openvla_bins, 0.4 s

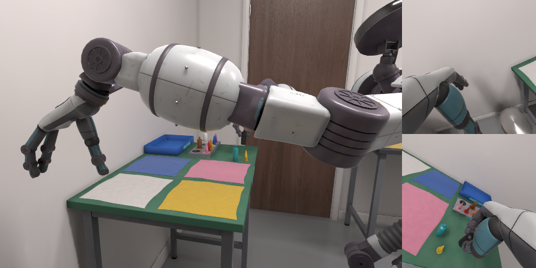R 220 -4 1362, 1 98 21, -91 -8 40, 18, tips 22 37 153, 30 75 155, 5 75 154. L -288 74 588, 0 98 21, 100 1 -5, 119, tips 21 13 152, 30 -130 154, 6 -130 154. Base. Camera 413, 0 -98 -21

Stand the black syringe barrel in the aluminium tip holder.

106 104 126 128 136 131 7 127 129 127 128 128 128 128 128 128 128 128 128 128 128 128 255 128 128 128 128 128 128 128 128 128 128 128 128
